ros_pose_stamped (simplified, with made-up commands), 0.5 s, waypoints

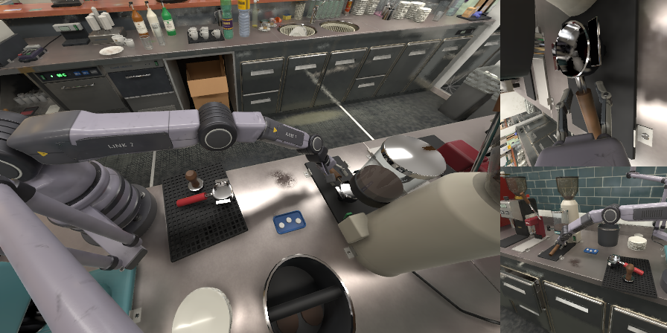R 476 -572 52, 23 -67 -71, -67 42 -61, 40. Camera 43 -463 557, 51 30 -81, 50 -86 0
pose: {position: {x: 0.4760, y: -0.5723, z: 0.0523}, orientation: {x: 0.380, y: -0.842, z: 0.381, w: 0.037}}
gripper: {position: 0.0399}

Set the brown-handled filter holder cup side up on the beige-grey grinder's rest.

pose: {position: {x: 0.4734, y: -0.5600, z: 0.0663}, orientation: {x: 0.381, y: -0.841, z: 0.383, w: 0.039}}
